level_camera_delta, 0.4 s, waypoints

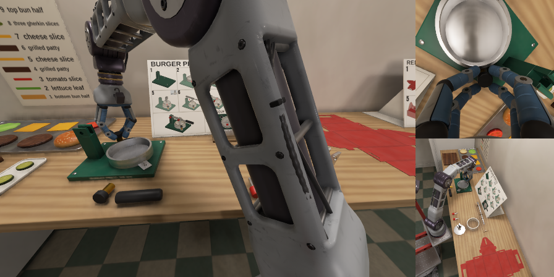R -293 225 411, -11 98 -16, -72 -19 -67, 14, tips 19 -15 147, 18 15 147, -18 15 147, -18 -15 146. Base. Head -21 31. Camera 291, 0 51 86, 100 0 0

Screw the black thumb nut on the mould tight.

R500500500512396517497t500502500i500498500m500498500r500501500
